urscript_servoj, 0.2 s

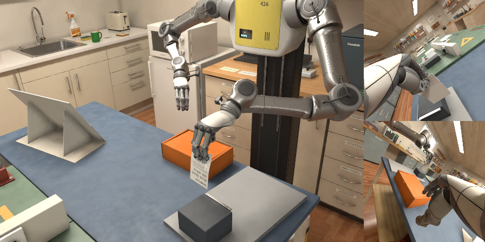R joints -6 70 -53 128 -37 -15 77, 376 -202 981, 29 28 -91, 66 63 40, 66, tips 12 9 134, 25 92 135, 6 92 135, -12 93 131. L joints 32 38 -43 102 1 -57 58, 734 196 1064, 40 -3 -92, -91 8 -40, 0, tips 18 -47 132, 25 -57 135, 6 -57 135, -11 -50 129. Torso joints 900. Base. Camera 1350 741 1592, -63 -63 -45, -68 73 -6
servoj([-0.1027, 1.2167, -0.9249, 2.2414, -0.6534, -0.2668, 1.3417]) # right
rq_move(92) # right
set_thumb([0.012, 0.009, 0.134]) # right
set_index([0.025, 0.092, 0.135]) # right
set_middle([0.006, 0.092, 0.135]) # right
set_ring([-0.012, 0.093, 0.131]) # right
servoj([0.5557, 0.6577, -0.7472, 1.7811, 0.0227, -0.9989, 1.0115]) # left
rq_move(255) # left
set_thumb([0.018, -0.047, 0.132]) # left
set_index([0.025, -0.057, 0.135]) # left
set_middle([0.006, -0.057, 0.135]) # left
set_ring([-0.011, -0.050, 0.129]) # left
set_torso([0.900])
set_base([0.000, 0.000, 0.0000])

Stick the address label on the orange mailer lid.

servoj([-0.1029, 1.2154, -0.9243, 2.2399, -0.6538, -0.2659, 1.3416]) # right
set_thumb([0.011, 0.009, 0.133]) # right
set_ring([-0.012, 0.094, 0.131]) # right
servoj([0.5236, 0.5941, -0.7867, 1.8795, -0.0655, -1.1329, 1.0437]) # left
set_thumb([0.016, -0.070, 0.120]) # left
set_index([0.021, -0.038, 0.125]) # left
set_middle([0.006, -0.047, 0.130]) # left
set_ring([-0.011, -0.049, 0.129]) # left
set_base([0.000, 0.000, -0.0001])
